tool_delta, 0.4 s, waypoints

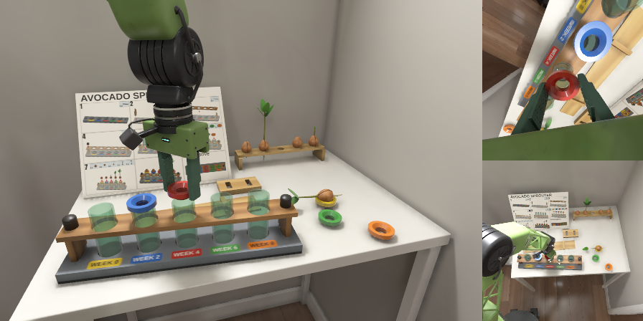R -115 266 461, 0 100 0, -86 0 52, 53. Base. Camera 402, 0 40 92, 100 1 0

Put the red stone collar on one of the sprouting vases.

R500500515501499500489
